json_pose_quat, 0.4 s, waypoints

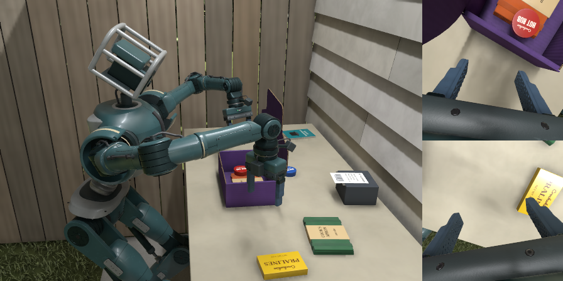R 529 -250 959, 1 0 -100, 80 -60 1, 92. L 404 247 931, 22 -27 -94, -84 -54 -4, 69. Base. Camera 573 -1250 1547, -18 90 -39, 98 19 -1
{"right": {"position": [0.529, -0.250, 0.959], "rotation": [0.002, 0.895, 0.446, 0.004], "gripper": 0.092}, "left": {"position": [0.404, 0.247, 0.931], "rotation": [0.066, 0.862, -0.475, 0.166], "gripper": 0.069}, "base": [0.000, 0.000, 0.000]}

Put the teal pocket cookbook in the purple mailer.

{"right": {"position": [0.602, -0.327, 0.923], "rotation": [0.004, 0.972, 0.233, 0.007]}, "left": {"position": [0.457, 0.359, 0.913], "rotation": [0.031, 0.941, -0.270, 0.200]}}
